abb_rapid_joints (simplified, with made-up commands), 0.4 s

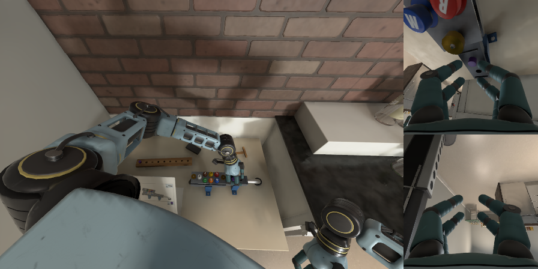R joints 58 66 -94 126 88 -100 136, 190 -268 1063, -61 -20 -76, 31 -95 0, 26, tips 18 -21 131, 19 21 131, -19 20 131, -19 -21 131. L joints 61 31 -100 90 -99 46 65, 403 14 959, -6 -42 -90, 99 10 -12, 25, tips 18 19 130, 19 -22 131, -19 -19 131, -19 20 131. Torso joints 924. Base. Camera 115 36 1616, 52 31 -80, 50 -86 0
T_ROB_R: MoveAbsJ [58.1,65.9,-93.7,126.5,88.0,-100.4,136.3], v10, fine, tool0;
T_ROB_R: g_MoveTo 25.8;
T_ROB_R: Set_thumb [18.0,-20.8,131.3];
T_ROB_R: Set_index [18.6,21.1,131.2];
T_ROB_R: Set_middle [-18.6,20.4,130.8];
T_ROB_R: Set_ring [-18.6,-20.6,130.8];
T_ROB_L: MoveAbsJ [61.4,30.6,-100.0,90.2,-98.9,46.3,64.6], v10, fine, tool0;
T_ROB_L: g_MoveTo 25.1;
T_ROB_L: Set_thumb [18.4,19.4,129.5];
T_ROB_L: Set_index [18.6,-21.9,131.3];
T_ROB_L: Set_middle [-18.6,-19.5,131.4];
T_ROB_L: Set_ring [-18.6,19.9,131.3];
Set_torso [924.1];
Set_base [0.0,0.0,0.0];

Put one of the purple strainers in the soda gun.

T_ROB_R: MoveAbsJ [58.2,65.7,-93.7,126.2,88.2,-100.5,136.2], v10, fine, tool0;
T_ROB_R: Set_index [18.6,21.6,131.5];
T_ROB_R: Set_middle [-18.6,20.1,130.6];
T_ROB_R: Set_ring [-18.6,-20.7,130.8];
T_ROB_L: MoveAbsJ [61.3,30.3,-99.9,89.5,-98.6,46.3,64.0], v10, fine, tool0;
T_ROB_L: g_MoveTo 37.1;
T_ROB_L: Set_thumb [18.7,33.5,132.1];
T_ROB_L: Set_index [18.6,-20.5,131.4];
T_ROB_L: Set_middle [-18.6,-20.5,131.0];
T_ROB_L: Set_ring [-18.6,20.9,130.9];
